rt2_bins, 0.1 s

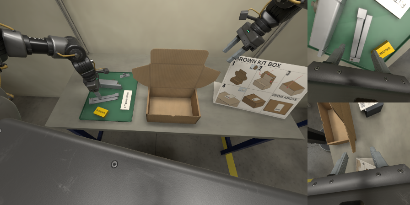R 669 -203 324, -8 41 -91, 98 19 0, 60. L 475 441 91, 0 0 -100, -90 -44 0, 72. Base. Head 14 59. Camera 118 17 694, 51 12 -85, 24 -97 0

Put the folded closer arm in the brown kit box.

0 128 128 128 128 128 128 115 128 128 128 128 128 128 88 128 128 128 128 128
